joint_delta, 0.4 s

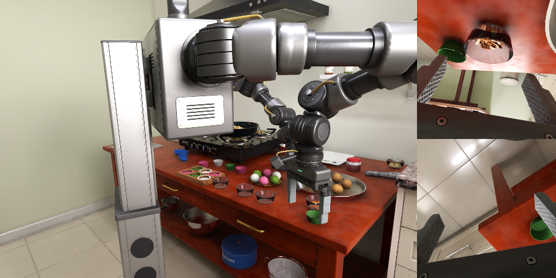R joints 91 33 -126 143 -66 -27 -165, 301 -250 116, 0 0 -100, 0 100 0, 110. L joints 82 12 -122 93 -17 0 76, 478 -62 84, -1 -65 -76, 100 -2 0, 92. Torso joints 797. Base. Camera -141 -766 451, 32 92 -21, 94 -33 -4

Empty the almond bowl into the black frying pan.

R500499500500500500501500 L449457497428508497476500 B500500500
